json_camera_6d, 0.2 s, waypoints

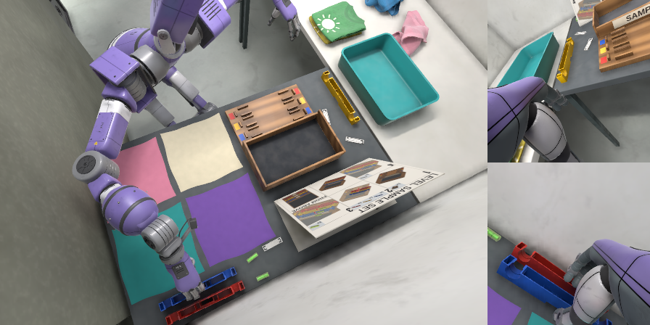R -144 345 773, 4 47 88, 43 79 -44, 42, tips 15 18 124, 21 75 125, 4 75 125, -12 76 122. L 156 -548 1061, -4 32 95, -80 -58 16, 96, tips 15 12 123, 21 -106 124, 4 -106 125, -13 -107 122. Base. Camera 933, 4 -32 -95
{"right": {"position": [-0.144, 0.345, 0.773], "rotation": [0.902, -0.397, 0.171, 0.430, 0.788, -0.440], "gripper": 0.042, "thumb": [0.015, 0.018, 0.124], "index": [0.021, 0.075, 0.125], "middle": [0.004, 0.075, 0.125], "ring": [-0.012, 0.076, 0.122]}, "left": {"position": [0.156, -0.548, 1.061], "rotation": [-0.605, 0.747, -0.274, -0.795, -0.584, 0.164], "gripper": 0.096, "thumb": [0.015, 0.012, 0.123], "index": [0.021, -0.106, 0.124], "middle": [0.004, -0.106, 0.125], "ring": [-0.013, -0.107, 0.122]}, "base": [0.000, 0.000, 0.000]}

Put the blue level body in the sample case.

{"right": {"position": [-0.150, 0.367, 0.772], "rotation": [0.909, -0.381, 0.166, 0.414, 0.787, -0.458], "gripper": 0.042, "thumb": [0.015, 0.018, 0.124], "index": [0.021, 0.075, 0.125], "middle": [0.004, 0.075, 0.125], "ring": [-0.012, 0.076, 0.122]}, "left": {"position": [0.156, -0.548, 1.061], "rotation": [-0.605, 0.747, -0.274, -0.795, -0.584, 0.164], "gripper": 0.096, "thumb": [0.015, 0.012, 0.123], "index": [0.021, -0.106, 0.124], "middle": [0.004, -0.106, 0.125], "ring": [-0.013, -0.107, 0.122]}, "base": [0.000, 0.000, 0.001]}
